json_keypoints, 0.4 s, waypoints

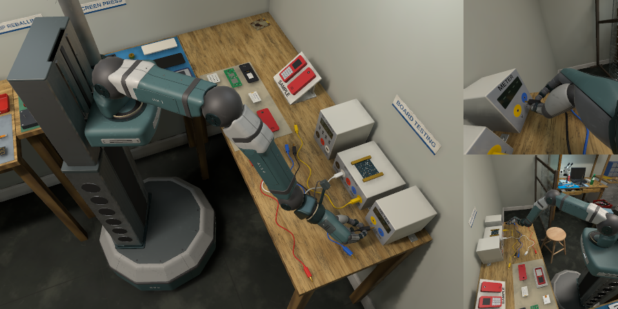R 758 -317 851, 86 20 -47, 23 -97 2, 0, tips 15 35 124, 16 58 125, 7 43 66. Base. Camera 395 -763 1908, -1 56 -83, 100 -1 -2
{"arm": {"points": [654.7, -340.6, 907.2, 755.6, -306.6, 850.9, 760.4, -326.5, 851.2], "thumb": [15.5, 35.3, 124.2], "index": [16.3, 57.8, 125.4], "middle": [6.6, 43.5, 66.3]}, "base": [0.0, 0.0, 0.000]}

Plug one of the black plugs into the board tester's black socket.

{"arm": {"points": [645.8, -332.0, 912.2, 746.4, -297.6, 855.7, 751.2, -317.0, 855.9], "thumb": [17.1, 43.5, 122.0], "index": [17.6, 48.7, 122.3], "middle": [6.6, 44.6, 62.8]}}
